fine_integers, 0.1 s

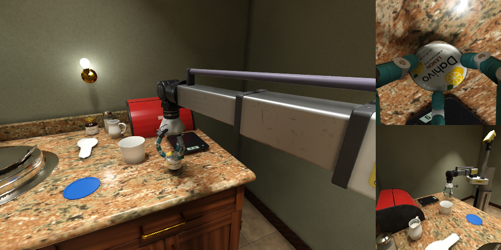R 488 671 981, 0 0 -100, 45 89 0, 60, tips 0 -36 146, 34 19 147, -34 19 147. Camera -63 361 1330, 86 38 -35, 40 -92 -3
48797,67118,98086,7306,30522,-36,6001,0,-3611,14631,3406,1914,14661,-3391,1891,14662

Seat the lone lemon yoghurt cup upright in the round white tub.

48813,67124,100939,7304,30514,-49,4536,0,-2502,14340,1813,1025,14162,-1791,1005,14162
